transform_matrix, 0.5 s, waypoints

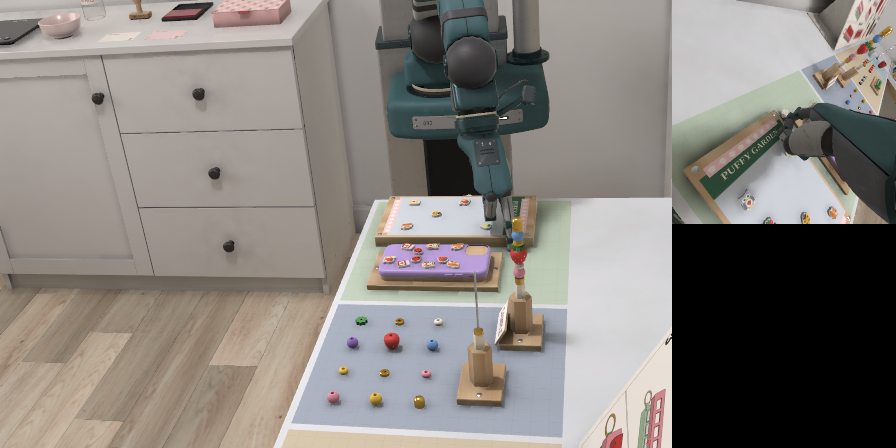R 587 89 25, -26 -3 -97, 96 13 -26, 0, tips 33 78 94, 29 110 121, 6 40 64. Camera 1908 85 733, -87 -16 -46, -11 99 -12
matrix: -0.136 0.957 -0.256 0.587 0.991 0.132 -0.035 0.089 0.000 -0.258 -0.966 0.025; gripper: 0.000; thumb: 0.033 0.078 0.094; index: 0.029 0.110 0.121; middle: 0.006 0.040 0.064

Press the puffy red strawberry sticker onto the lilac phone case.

matrix: -0.152 0.955 -0.255 0.601 0.988 0.147 -0.039 0.099 0.000 -0.258 -0.966 0.025
